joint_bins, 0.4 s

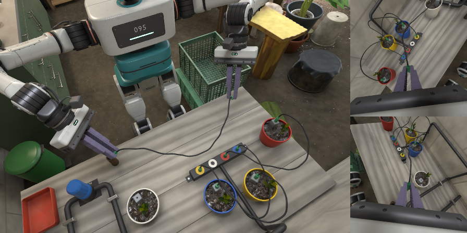R joints 119 62 -107 100 -70 64 -26, 544 -244 246, 38 39 -84, 85 -51 15, 11. L joints 114 56 -95 112 -88 78 12, 509 212 247, 41 -15 -90, -66 -72 -19, 11. Torso joints 309. Camera 845 -120 804, -51 16 -84, 39 92 -6

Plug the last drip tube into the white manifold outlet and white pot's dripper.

94 141 141 108 159 80 94 0 105 121 131 132 83 72 177 0 128
